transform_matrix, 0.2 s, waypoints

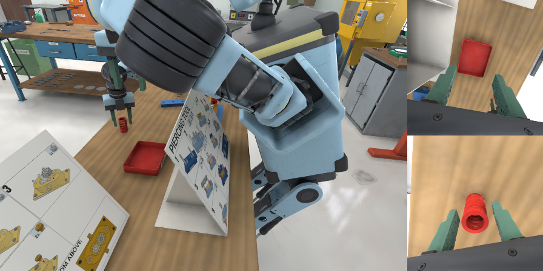R 598 -34 885, 0 0 -100, -86 -50 0, 49. L 426 217 1161, -1 0 -100, 100 1 -1, 54. Base. Camera 187 732 1380, 7 -83 -56, -99 -12 5
right matrix: 0.502 -0.865 0.003 0.598 -0.865 -0.502 0.000 -0.034 0.001 -0.002 -1.000 0.885; gripper: 0.049
left matrix: -0.008 1.000 -0.010 0.426 1.000 0.008 -0.002 0.217 -0.002 -0.010 -1.000 1.161; gripper: 0.054
base: 0.000 0.000 0.000

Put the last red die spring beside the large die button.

right gripper: 0.016
